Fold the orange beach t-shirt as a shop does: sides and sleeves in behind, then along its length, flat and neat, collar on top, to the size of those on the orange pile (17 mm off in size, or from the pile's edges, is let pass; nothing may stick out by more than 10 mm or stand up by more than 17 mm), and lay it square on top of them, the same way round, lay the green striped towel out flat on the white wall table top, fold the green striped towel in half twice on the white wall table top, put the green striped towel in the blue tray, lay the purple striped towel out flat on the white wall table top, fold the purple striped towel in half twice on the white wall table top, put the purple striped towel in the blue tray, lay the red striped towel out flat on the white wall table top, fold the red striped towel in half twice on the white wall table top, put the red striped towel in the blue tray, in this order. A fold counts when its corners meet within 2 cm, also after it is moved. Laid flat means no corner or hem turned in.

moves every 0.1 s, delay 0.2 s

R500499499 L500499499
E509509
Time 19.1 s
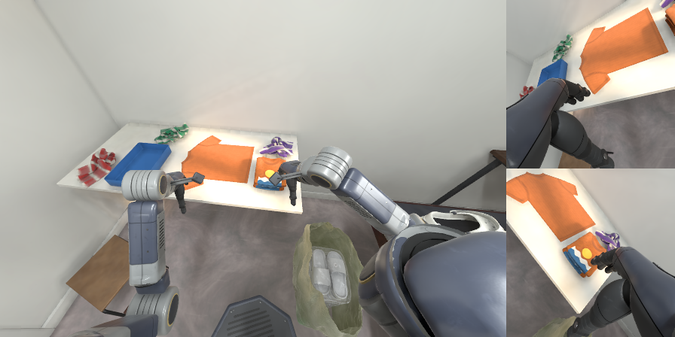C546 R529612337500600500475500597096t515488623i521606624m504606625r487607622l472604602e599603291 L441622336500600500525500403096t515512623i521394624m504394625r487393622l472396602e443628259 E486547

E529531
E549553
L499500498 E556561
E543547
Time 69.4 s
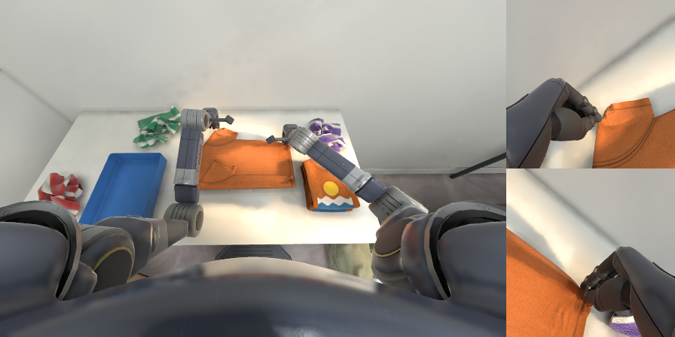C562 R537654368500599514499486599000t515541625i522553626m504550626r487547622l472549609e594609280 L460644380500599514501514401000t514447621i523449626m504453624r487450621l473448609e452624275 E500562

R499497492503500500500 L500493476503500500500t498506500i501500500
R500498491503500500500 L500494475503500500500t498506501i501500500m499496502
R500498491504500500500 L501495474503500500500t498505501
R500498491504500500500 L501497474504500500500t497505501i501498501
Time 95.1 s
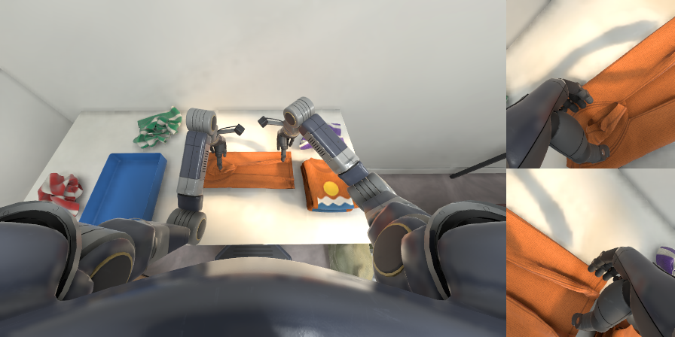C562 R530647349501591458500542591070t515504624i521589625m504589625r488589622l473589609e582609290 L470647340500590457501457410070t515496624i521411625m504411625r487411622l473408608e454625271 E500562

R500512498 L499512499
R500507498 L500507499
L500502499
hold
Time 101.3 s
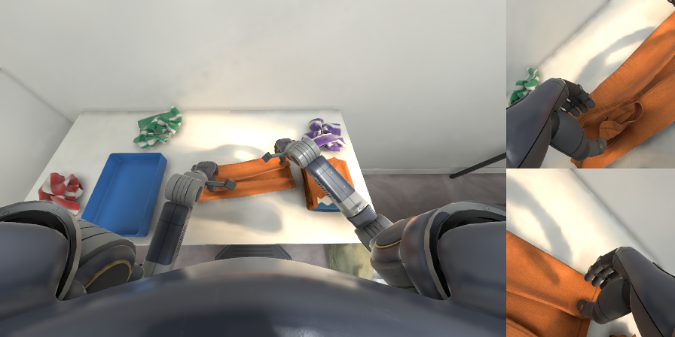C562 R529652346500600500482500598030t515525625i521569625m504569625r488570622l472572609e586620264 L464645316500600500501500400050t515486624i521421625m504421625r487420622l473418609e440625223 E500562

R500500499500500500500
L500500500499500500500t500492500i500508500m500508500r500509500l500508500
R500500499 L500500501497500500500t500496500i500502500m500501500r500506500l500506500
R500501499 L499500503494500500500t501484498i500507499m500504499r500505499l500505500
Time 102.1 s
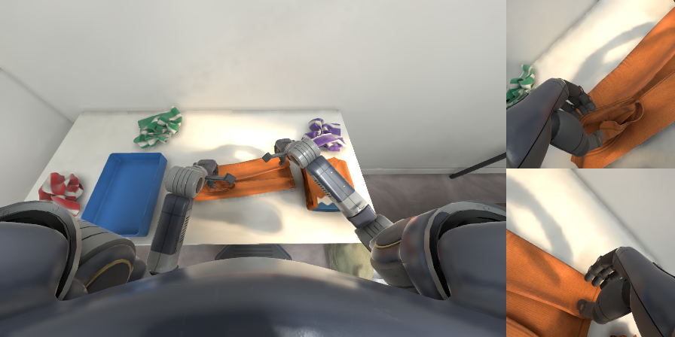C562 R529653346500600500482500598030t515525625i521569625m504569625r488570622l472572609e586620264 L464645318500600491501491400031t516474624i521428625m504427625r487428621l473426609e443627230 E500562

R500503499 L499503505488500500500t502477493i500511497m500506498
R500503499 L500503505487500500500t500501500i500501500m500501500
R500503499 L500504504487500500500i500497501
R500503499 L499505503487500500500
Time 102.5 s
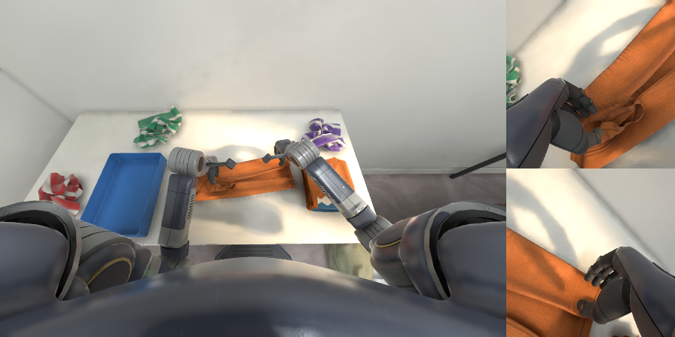C562 R529654346500600500482500598030t515525625i521569625m504569625r488570622l472572609e586621263 L464646320500596473501473404017t516466622i521435624m504432625r487431621l472429609e448629244 E500562

R500503499 L499505502487500500500
R500503499 L500506502486500500500i500499500
R500504499 L500507502487500500500
R499504499 L500508501489500500500
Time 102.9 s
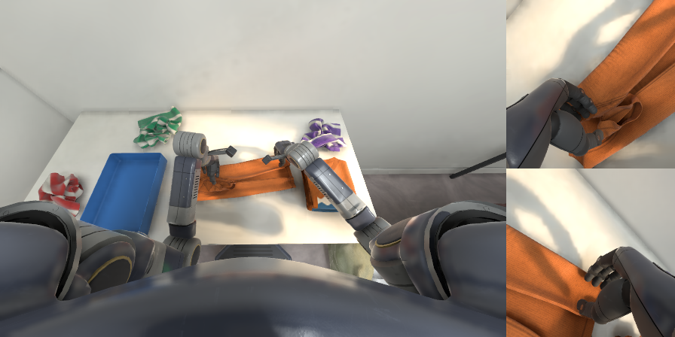C562 R529656346500600500482500598030t515525625i521569625m504569625r488570622l472572609e585621263 L464648321500589454501454411027t515474624i521432625m504431625r487431621l472429609e451629256 E500562

R499504499 L500508500491500500500
R500505499 L500508498493500500500
R500505499 L499507496496500500500
L499505496498500500500
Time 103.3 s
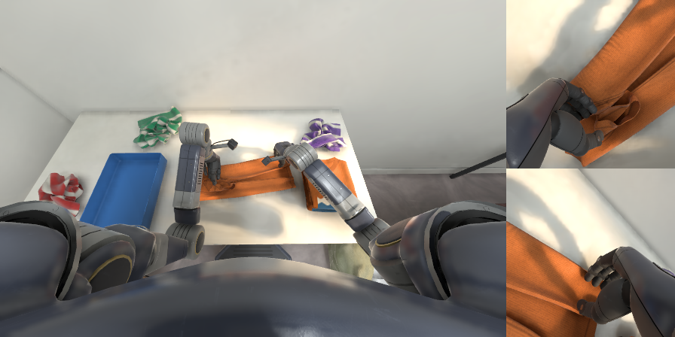C562 R529658346500600500482500598030t515525625i521569625m504569625r488570622l472572609e585621262 L464651321501579439501439421028t515474624i521432625m504431625r487431621l472429609e453628263 E500562

R500501499 L500502497
R500501499m500501500
hold
hold
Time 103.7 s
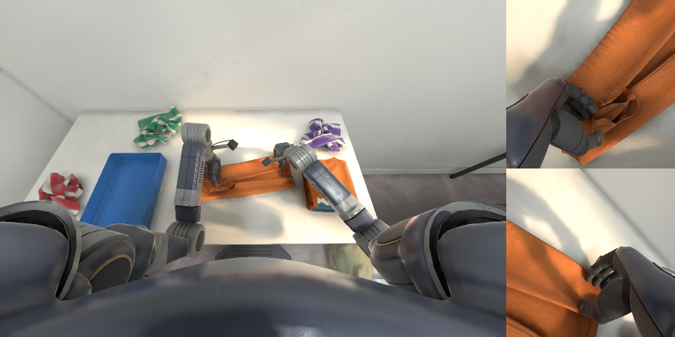C562 R529659346500600500482500598029t515525625i521569625m504569625r488570622l472572609e585622261 L464654320501577436501436423028t515474624i521432625m504431625r487431621l472429609e453628263 E500562

Rt500499499 L500501499501500500500
L500502498502500500500
L500502497503500500500
Rt499500500 L500501497503500500500
Rt500503500i500499500m500499500r500495500l500494500 L500501495502500500500
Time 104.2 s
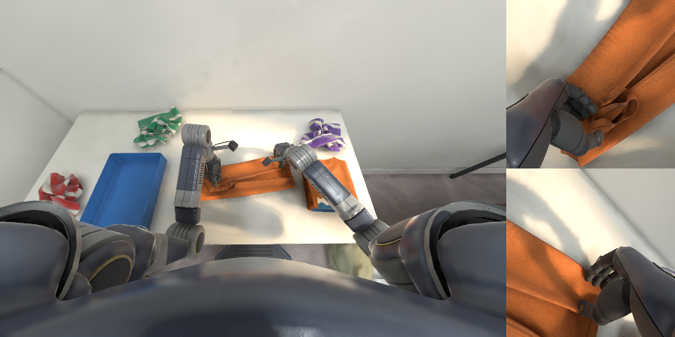C562 R529659346500600500482500598030t515524624i521569625m504569625r488570622l472572609e585622261 L464654320500577437501437423028t515474624i521432625m504431625r487431621l472429609e453628262 E500562

Rt501509498i500495499m500498499 L500501494502500500500
Rt501515497i500492498m500496499 L500500494502500500500
Rt501510498i500494499r500497500l500498500 L499500494502500500500
Rt500503500i500498500l500498500 L499500495
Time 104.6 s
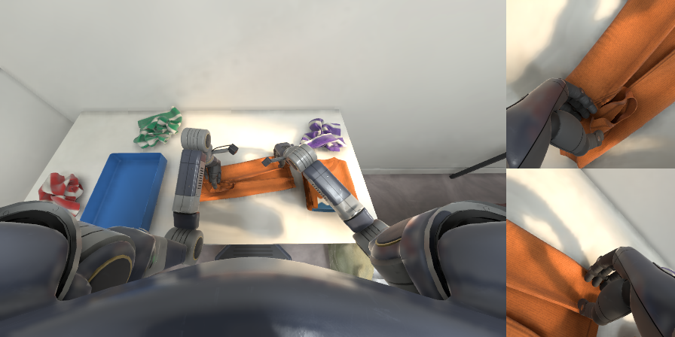C562 R529659346500600500482500598025t515527623i521567625m504568625r488566622l472567609e585622261 L464655318500580440501440420028t515474624i521432625m504431625r487431621l472429609e452629259 E500562

Rt500497502m500499501r500497500l500497500 L500500496m499501500
Rt499495502i500501501r500497500
Rr500497499l500497500
Ri500500501m500499501r500497499
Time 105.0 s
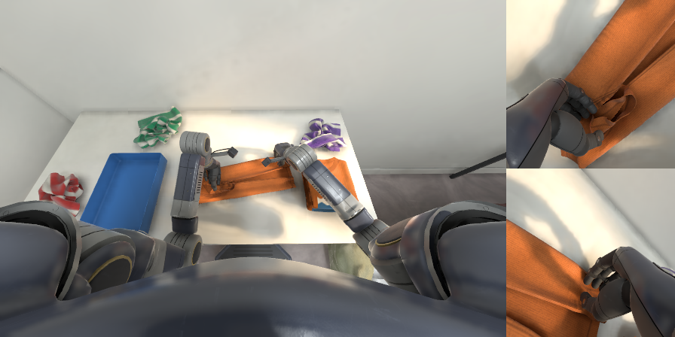C562 R529659346500600500482500598013t516535622i521563624m504565624r488563622l472564609e585622261 L464655317500581441501441419028t515474624i521432625m504432625r487431621l472429609e452629256 E500562

Rt500498500l500498500
Rm500499500r500498500
Rt500499501m500499500l500498500 Lm501499499
Rt500499501 Lt500497500i500504500m501504500r500504500l500504500
L500502499t500496500i500505500l500505500
Rm500499500r500499500 L500503498t500496500i500505500m500504500r500505500l500505500
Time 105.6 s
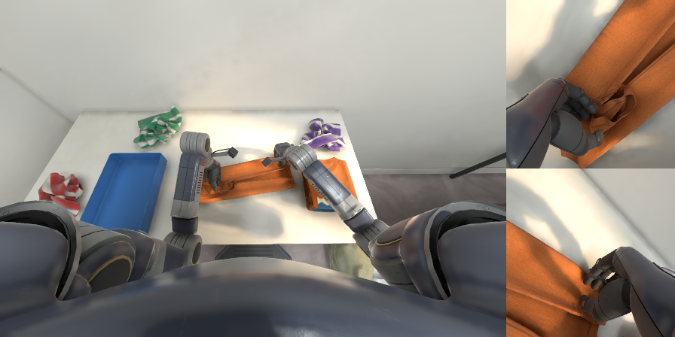C562 R529659346500600500482500598017t515531624i521562625m504563625r488558621l472560609e585622261 L464655317500581441501441419027t515474624i521432625m504432625r487431621l472429609e452629256 E500562

L500503498t500497500i500505500m500505500r500505500l500505500
L500501498t500497500i500505500m500505500r500505500l500506500
Ri500499500 Lt500497500i500505500m500505500r500505500l500506500
Lt500497500i500506500m500505500r500505500l500506500
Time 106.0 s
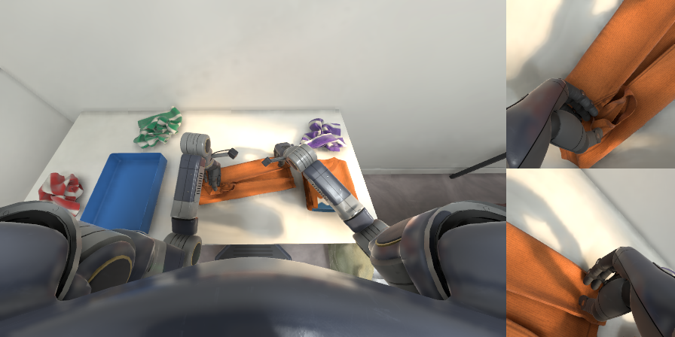C562 R529659346500600500482500598016t515531624i521562625m504563625r488557621l472559609e585622261 L464656316500581441501441419017t515470624i521438625m504438625r487437621l472435609e451629256 E500562

Rl501499500 Lt500496500i500506500m500505500r500505500l500506500
Rm500499500r500499500 Lt500496500i500506500m500505500r500505500l500506500
Rl500499500 Lt500496500i500506499m500505500r500505500l501506500
Lt500496500i500506499m500505500r500505500l501506500
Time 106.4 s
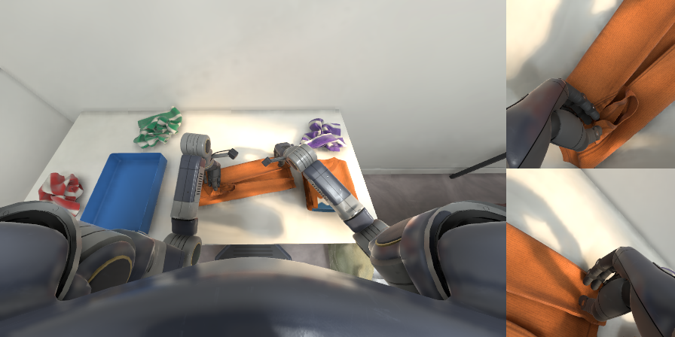C562 R529659346500600500482500598016t515531624i521561625m504562625r488557621l472559609e585622261 L464656316500581441501441419007t515466624i521445626m504444625r487443622l472443610e451629255 E500562

Lt500496500i500505499m500505500r500505500
Lt500495500m500505500r500505500
Lt500495500
Lt500494500
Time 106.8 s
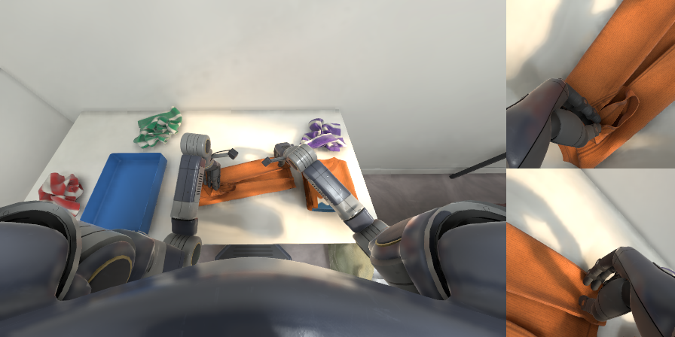C562 R529659346500600500482500598016t515531624i521561625m504562625r488556621l472558609e585622261 L464656316500581441501441419000t515462625i521450625m504450626r487450622l473450610e451629255 E500562

Lt500492499
hold
Lt502484494i499509497m500504498
L500499499t504471486i498516493m501508495
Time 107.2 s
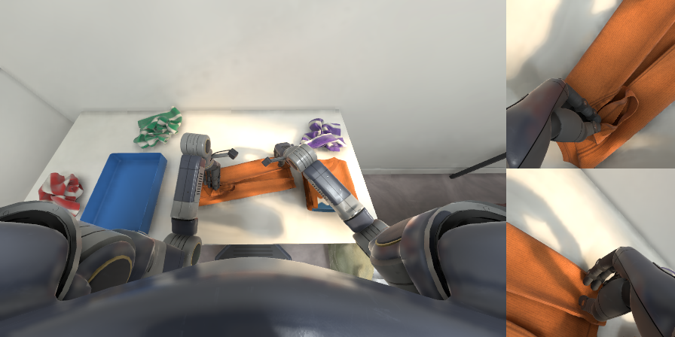C562 R529659346500600500482500598016t515531624i521561625m504562625r488556621l472558609e585622261 L464656316500581441501441419000t514460626i521450625m504453626r487453622l473451610e451629255 E500562

L500497499502500500500t506462478i497522489m501511493
L499494498504500500500t506464479
L499491498505500500500
L499488498507500500500t506467480
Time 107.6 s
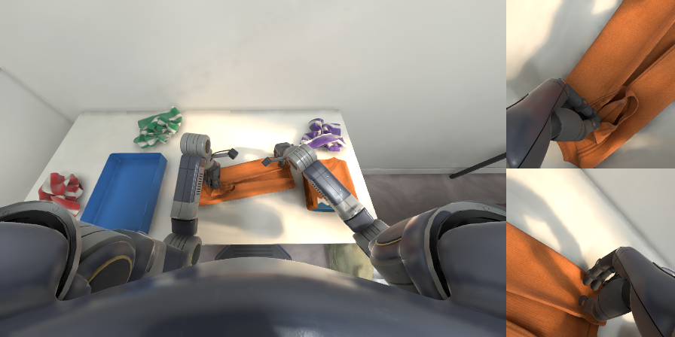C562 R529659346500600500482500598016t515531624i521561625m504562625r488556621l472558609e585622261 L464656316500581442501442419000t514455624i521450626m505453626r487453622l473451610e451629255 E500562

L499486498508500500500
L499486498509500500500
L499486499509500500500
L499485500509500500500
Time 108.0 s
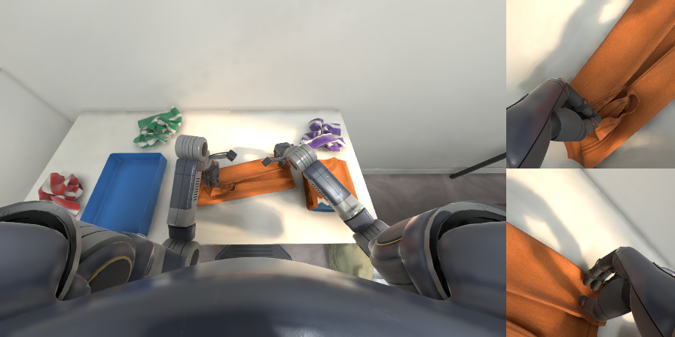C562 R529659346500600500482500598016t515531624i521561625m504562625r488556621l472558609e585622261 L464651316500587450501450413000t514454623i522450626m505453626r487453622l473451610e450629252 E500562

L499485500509500500500
L498486501509500500500t501503501i499500500m499496500r500496500l500496500
L498487503509500500500
L498489503508500500500t501501500i499502499
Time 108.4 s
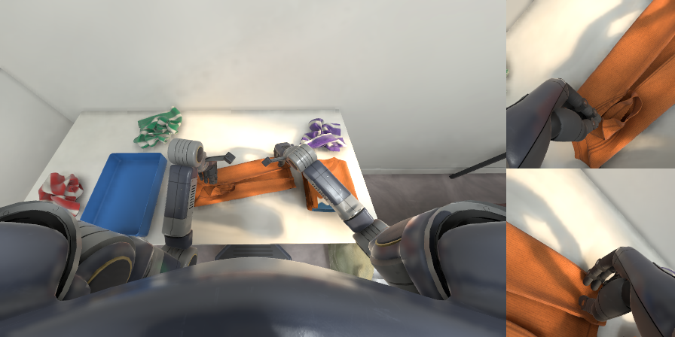C562 R529659346500600500482500598016t515531624i521561625m504562625r488556621l472558609e585622261 L463645317500593463501463407000t514454623i522450626m505453625r487453622l473451610e449630248 E500562

L499491502506500500500t501489496i499508497m500502499
L499494501504500500500t502486495i499509496m500503498
L500497501t502490497i499507498
Lt501499499i500503499m500500499
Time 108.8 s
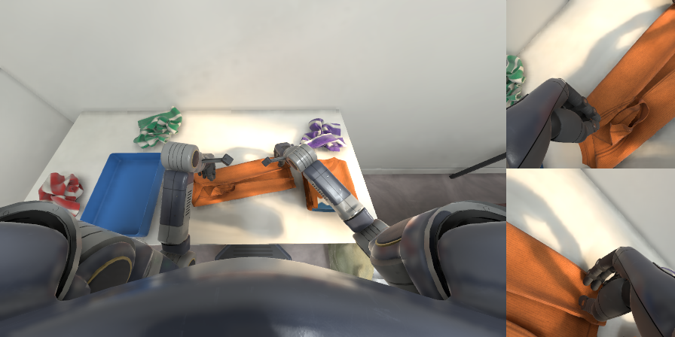C562 R529659346500600500482500598016t515531624i521561625m504562625r488556621l472558609e585622262 L463640319500597474501474403000t514457624i521448626m504450625r487449622l473447610e449630246 E500562

Lt501500499i500502499
hold
Lt501497499i500503499m500501500
L500500498i500503499
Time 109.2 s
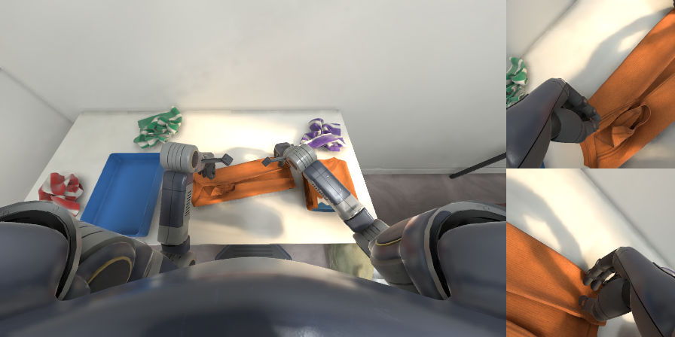C562 R529659346500600500482500598016t515531624i521561625m504562625r488556621l472558609e585622261 L463640319500597476501476403000t514457624i521448626m504450625r487449622l473447610e449630246 E500562

L501500497502500500500t500502500i500498500m500497501r500496500l499496500
L503501494503500500500t500512501i500490501m500492501r500492500l500493500
L505503491504500500500t500518500i500484501m500487500r500488500l500488500
L507505490506500500500i500486499m500488499r501492499l500490500
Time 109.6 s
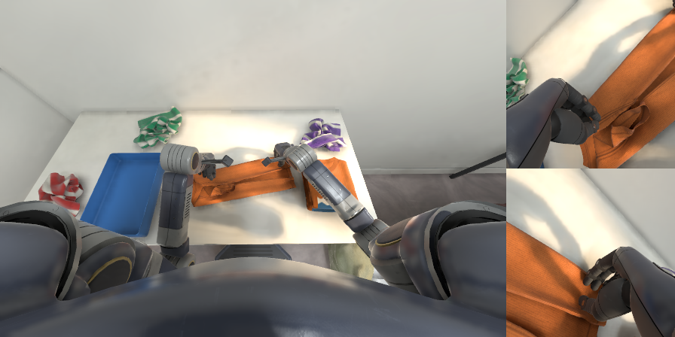C562 R529659346500600500482500598016t515531624i521561625m504562625r488556621l472558609e585622261 L463640318500597477501477403000t514458624i522447626m504448625r487447622l472445610e448630245 E500562

L508506489507500500500i500493499m500490500r500490500l501493500
L508507489507500500500t501503500l500494500
L507508490507500500500
L507509491506500500500t501500501i499500500
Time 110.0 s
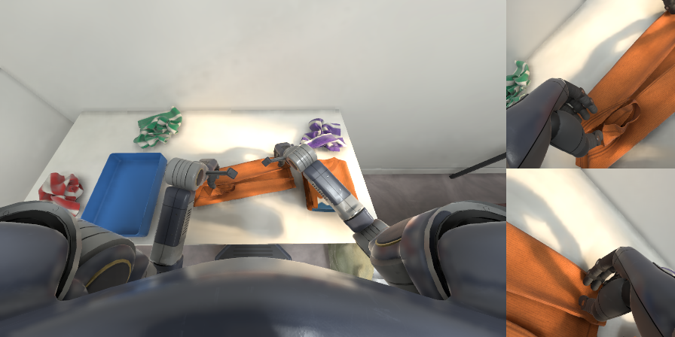C562 R529659346500600500482500598016t515531624i521561625m504562625r488556621l472558609e585622262 L466642315500599486501486401027t514474624i522432626m504434625r488434621l473433610e444628235 E500562

L506509492505500500500
L506510493505500500500
L506511493505500500500t500499500
L506512494504500500500
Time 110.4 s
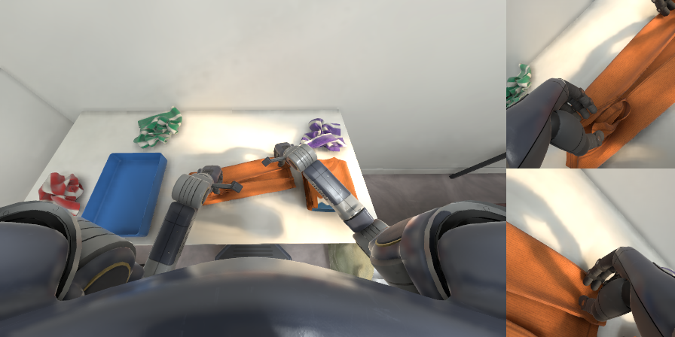C562 R529659346500600500482500598016t515531624i521561625m504562625r488556621l472558609e585622262 L469646312500600495501495400028t515475624i521432626m504432625r487431622l472430610e439625224 E500562

L504513496503500500500
L502514498
L500513499
L500511499
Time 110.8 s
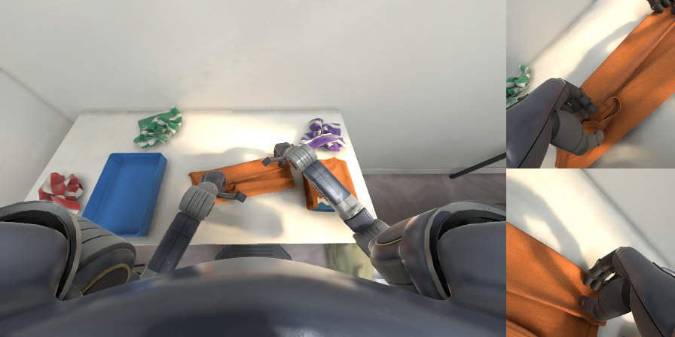C562 R529659346500600500482500598016t515531624i521561625m504562625r488556621l472558609e585622262 L471652310500600500501500400027t515474624i521432626m504432625r487431622l472430610e435622218 E500562

L499508499
L500506499
L500503499
hold
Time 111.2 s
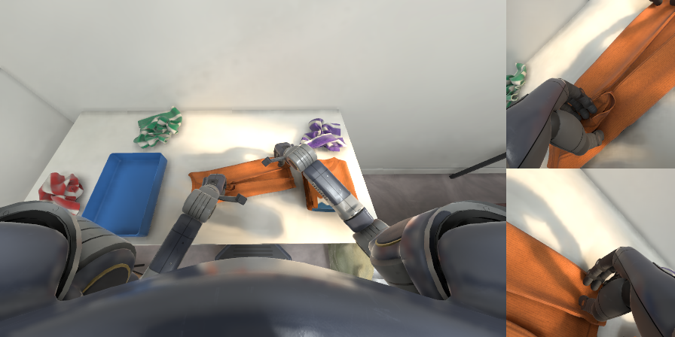C562 R529659346500600500482500598016t515531624i521561625m504562625r488556621l472558609e585622262 L471656310500600500501500400027t515474624i521432626m504432625r487431622l472430610e434621216 E500562

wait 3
Lt500495500i500506500m500505500r500505500l500505500
hold
Lt500495500i500506500m500506500r500505500l500506500
Lt500496500i500506500m500506500r500505500l500506500
